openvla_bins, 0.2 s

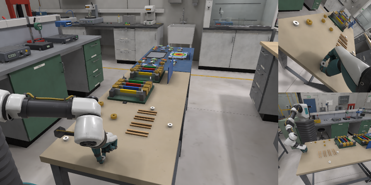R -133 236 708, 2 90 43, 14 -43 89, 6, tips 15 32 124, 15 62 126, 7 44 70, -10 40 61, -21 40 55. Base. Camera 1381, -1 -90 -43

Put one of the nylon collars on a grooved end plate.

128 119 123 128 128 128 0 128 128 128 128 128 128 128 128 127 128 128 126 128 128 127 128 128 128
